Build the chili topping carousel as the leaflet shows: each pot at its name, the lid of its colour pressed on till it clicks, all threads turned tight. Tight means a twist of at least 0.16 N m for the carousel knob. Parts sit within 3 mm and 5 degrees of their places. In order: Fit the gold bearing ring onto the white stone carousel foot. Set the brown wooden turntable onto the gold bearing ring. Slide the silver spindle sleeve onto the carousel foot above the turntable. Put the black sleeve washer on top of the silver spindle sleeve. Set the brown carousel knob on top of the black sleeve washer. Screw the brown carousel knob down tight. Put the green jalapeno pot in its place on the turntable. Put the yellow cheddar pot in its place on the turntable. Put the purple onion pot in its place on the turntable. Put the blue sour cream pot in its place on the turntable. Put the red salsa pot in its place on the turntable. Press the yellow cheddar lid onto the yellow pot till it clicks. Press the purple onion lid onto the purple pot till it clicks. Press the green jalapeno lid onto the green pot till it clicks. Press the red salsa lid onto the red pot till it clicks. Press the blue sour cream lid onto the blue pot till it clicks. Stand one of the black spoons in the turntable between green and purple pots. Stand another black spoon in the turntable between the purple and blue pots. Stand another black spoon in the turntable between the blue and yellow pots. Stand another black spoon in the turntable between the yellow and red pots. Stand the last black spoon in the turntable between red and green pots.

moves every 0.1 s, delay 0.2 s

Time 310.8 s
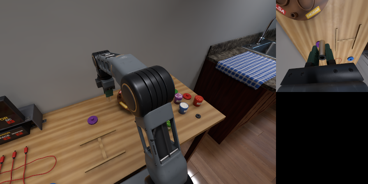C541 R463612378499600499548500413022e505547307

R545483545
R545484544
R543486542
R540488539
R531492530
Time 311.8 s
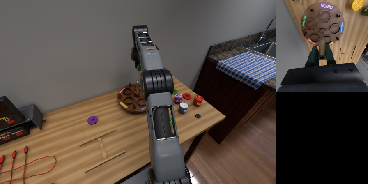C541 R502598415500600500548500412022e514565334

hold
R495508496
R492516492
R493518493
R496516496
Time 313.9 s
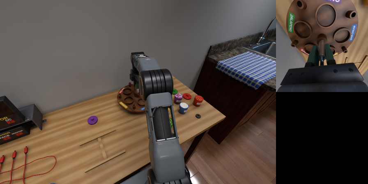C541 R499630413500600500548500413021e513563332

R500500500500500500500
hold
hold
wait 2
R501489500
R501476500
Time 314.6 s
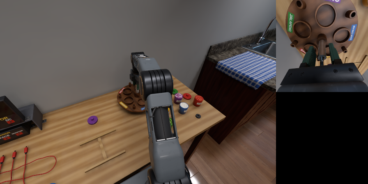C541 R499630413500600500548500412040e513563332

R502465501500499500500
R506462502500496500500
R523469502500487501500
R541481500499478502510
R553497493499473501500
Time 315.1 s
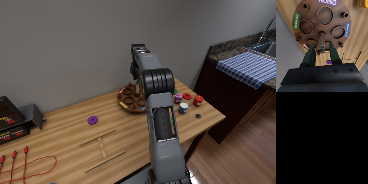C541 R500617414500600500551500414040e514562331

R557508484500472500500
R557516477500474500500
R556520474500476499500
R554522473501476499500
R554521473501476499500
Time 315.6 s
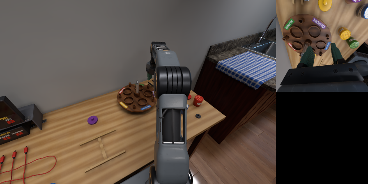C541 R527616408498600499584501445051e525556325

R555520474501476499500
R556520476500475500500
R556520476500474500500
R556520477500474499500
R555522476500475499500
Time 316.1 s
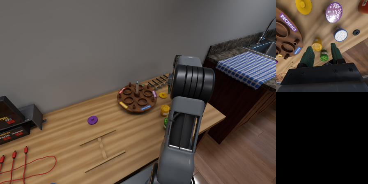C541 R557628394499600500599501488051e535552317

R553525477500476500500
R549529479500478500500
R543530482501480499500
R532525488500485499500
R521519493500490499500
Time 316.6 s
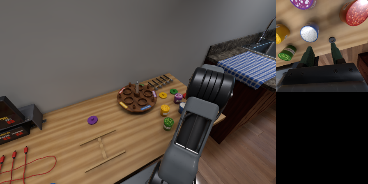C541 R586641382499600500594501533051e547555316

R510510498500495499500
R503503499500498500500
hold
hold
R499509501
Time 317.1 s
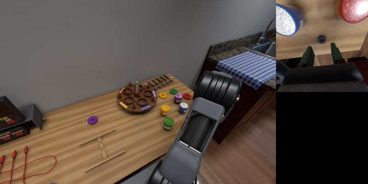C541 R596649378500600500587500548050e553558318

R499517501
R500524501
R500525501
R500523501
R500518501
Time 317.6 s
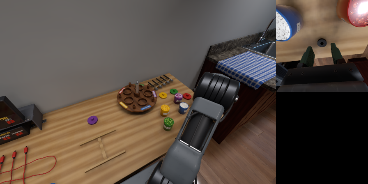C541 R596655378500600500587500548050e555561320

R500509500
hold
hold
R500500500500500500472
hold
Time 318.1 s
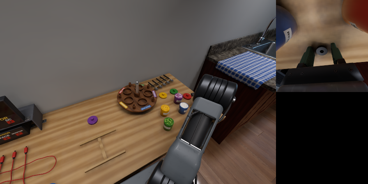C541 R596663378500600500587500548050e557564323

hold
hold
hold
hold
hold
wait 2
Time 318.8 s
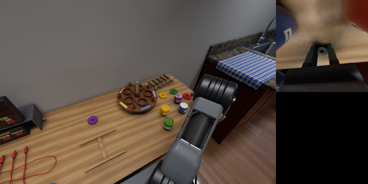C541 R596663378500600500587500548031e557564323

hold
R500489500
R498477501
R489465502
R478458505
R467456508500499500500
R459458511
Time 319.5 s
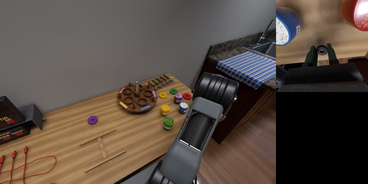C541 R594654379500600500587500548031e553560320

R453464515
R450471519
R448478522
R447482524
R445483525
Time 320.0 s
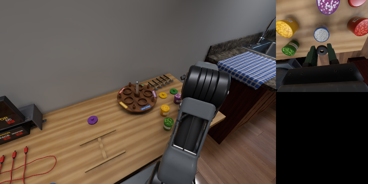C541 R572634385500600500587500549031e540551314

R446483524
R446482524
R446480523
R446479523
R446480523
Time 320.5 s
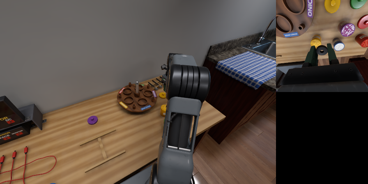C541 R543624398500600500587500549031e530551318

R446483523500501500500
R446486523
R448491521
R451496519
R462499515
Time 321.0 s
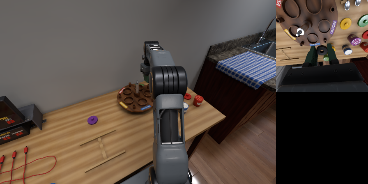C541 R513613410501600500588499548031e519557327

R475501510
R488501504500500501500
hold
R500500500
hold
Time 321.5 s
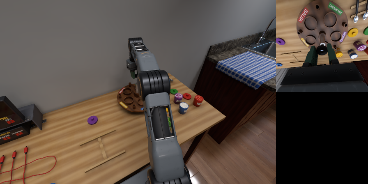C541 R496612417500600500588500548031e512566334

hold
hold
R504503493
R507508487
R507511488
R504513494
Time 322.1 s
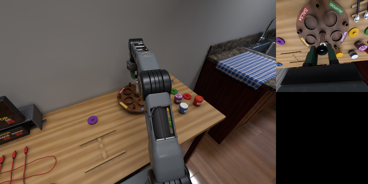C541 R497614415500600500588500548031e512565333

R501514498
R500514499
R500514499
R500513500
R500508500
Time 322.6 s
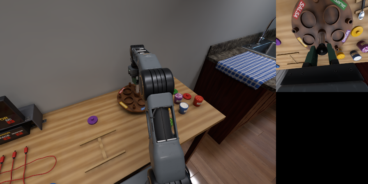C541 R498621413500600500588500548031e513561330

R501505499
hold
hold
R501500499499500500515
hold
hold
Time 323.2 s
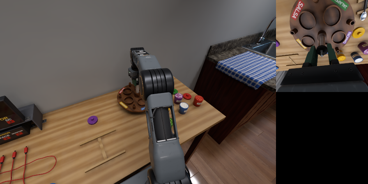C541 R498624413500600500588500548031e513562330

hold
hold
hold
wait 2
R500490500
R499480500500500500508
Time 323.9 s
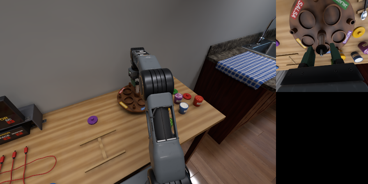C541 R498624413500600500588500548046e513562331

R493474499
R484476496
R469486492500501499500
R455499489
R447513488500501500500
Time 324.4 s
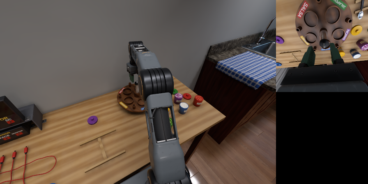C541 R495614412500600500588500548047e512561329

R446523488
R448529489
R449531490500501500500
R452529491
R457527492
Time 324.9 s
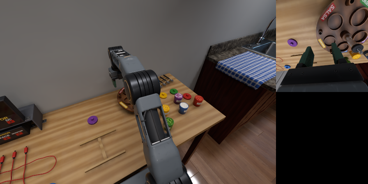C541 R468621406501600500588500547054e501563329

R468523495
R480517497
R491508498
R497502499
hold
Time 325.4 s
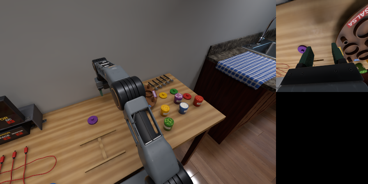C541 R449635402501600500589499546054e491571331

hold
B499500501
B493500508
B481500521
R500499498 B467499537
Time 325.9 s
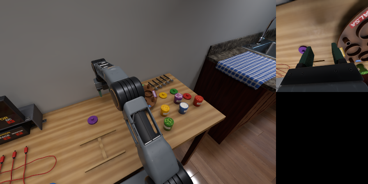C541 R448635402500600500589500546054e490572331

B455498551
R499499498 B447497561
B441496566
B438496568
R500499499 B439496566
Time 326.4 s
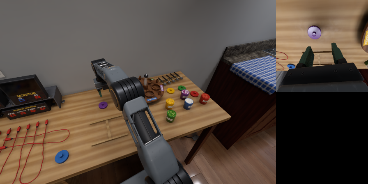C541 R448635402500600500589500546054e491572334

B444497561
B451497553
B461498541
R501501502 B473499528
B488499511
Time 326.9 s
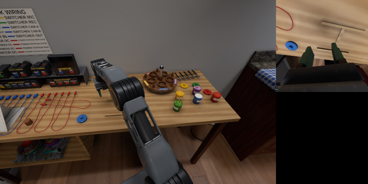C541 R447635402500600500589500546054e490572333

R502502503
R501501502
hold
hold
hold
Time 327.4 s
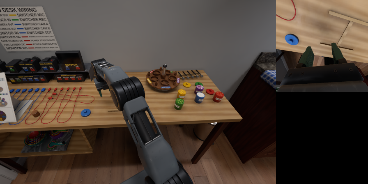C541 R448635402500600500589500546054e490572331

hold
B500500500
B505500505
B515500516
B528501531
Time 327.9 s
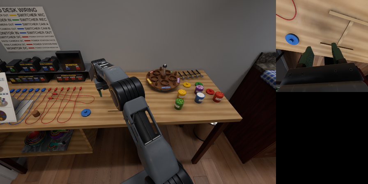C541 R448635402500600500589500546054e490572331

R498501501 B540502546
B550503556
R498501500 B557504563
R499501500 B562504567
B564505568
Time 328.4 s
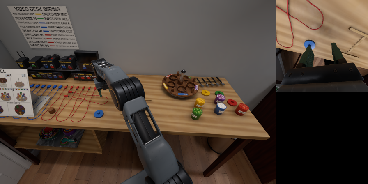C541 R447635402500600500589500546054e493572329

B563504566
B559504562
B554504555
B545503547
B534502533
